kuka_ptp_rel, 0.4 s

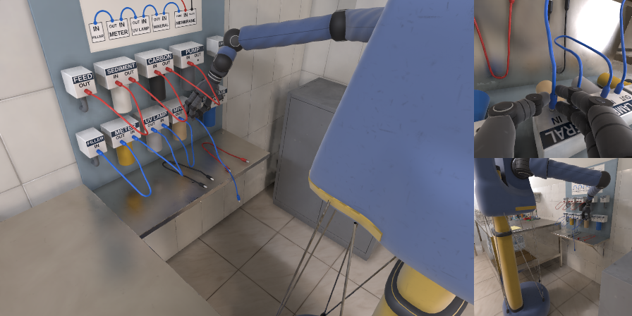R joints 75 35 -90 88 -53 -8 45, 899 -65 989, 25 40 -88, -9 92 39, 6, tips 0 -16 176, 15 12 178, -15 15 178. Torso joints 895. Base. Camera -124 678 1644, 58 -58 -57, -69 -73 4

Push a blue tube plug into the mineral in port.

PTP_REL {A1 0.06, A2 -0.15, A3 0.04, A4 -0.46, A5 -0.05, A6 0.22, A7 -0.21}
GRIP(0.0)
